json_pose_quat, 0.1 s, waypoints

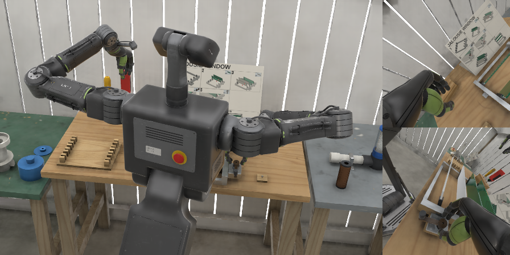R 354 -114 62, -1 -1 -100, -10 99 0, 30, tips 15 24 124, 24 69 125, 7 70 126, -10 40 65, -22 40 58. L 420 395 301, 0 0 -100, -100 0 0, 26, tips 15 -26 125, 21 -67 125, 4 -67 125, -13 -68 122, -28 -70 109. Base. Camera -1128 -482 1134, 80 30 -52, 37 -93 3
{"right": {"position": [0.354, -0.114, 0.062], "rotation": [0.007, 0.052, -0.999, 0.003], "gripper": 0.030, "thumb": [0.015, 0.024, 0.124], "index": [0.024, 0.069, 0.125], "middle": [0.007, 0.070, 0.126], "ring": [-0.010, 0.040, 0.065], "little": [-0.022, 0.040, 0.058]}, "left": {"position": [0.420, 0.395, 0.301], "rotation": [0.000, -0.706, 0.708, 0.003], "gripper": 0.026, "thumb": [0.015, -0.026, 0.125], "index": [0.021, -0.067, 0.125], "middle": [0.004, -0.067, 0.125], "ring": [-0.013, -0.068, 0.122], "little": [-0.028, -0.070, 0.109]}, "base": [0.000, 0.000, 0.000]}

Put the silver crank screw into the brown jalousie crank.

{"right": {"position": [0.356, -0.113, 0.075], "gripper": 0.031, "thumb": [0.015, 0.023, 0.124], "index": [0.024, 0.070, 0.125]}, "left": {"rotation": [0.002, -0.707, 0.707, 0.004]}, "base": [0.001, 0.000, 0.000]}
